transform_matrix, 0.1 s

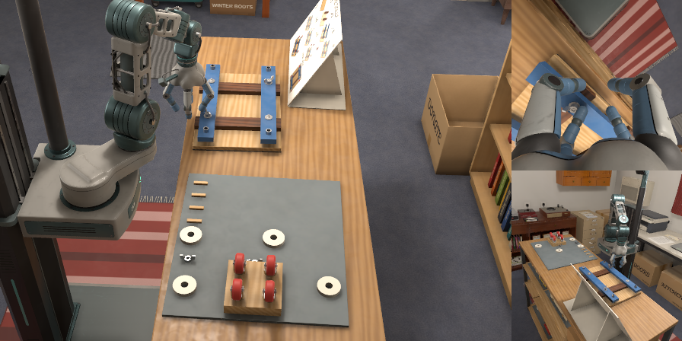R 286 378 81, -1 -1 -100, -6 100 -1, 58, tips 0 -38 157, 39 0 158, 0 38 158, -37 0 157. Base. Camera 515 -1280 1308, -1 75 -67, 100 3 2
matrix: -0.998 -0.064 -0.006 0.286 -0.064 0.998 -0.012 0.378 0.006 -0.012 -1.000 0.081; gripper: 0.058; thumb: 0.000 -0.038 0.157; index: 0.039 0.000 0.158; middle: 0.000 0.038 0.158; ring: -0.037 0.000 0.157
base: 0.000 0.000 0.000

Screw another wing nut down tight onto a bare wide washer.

matrix: -0.991 -0.133 -0.004 0.309 -0.133 0.991 -0.013 0.389 0.006 -0.012 -1.000 0.080; index: 0.039 0.000 0.157
base: 0.000 0.000 0.001
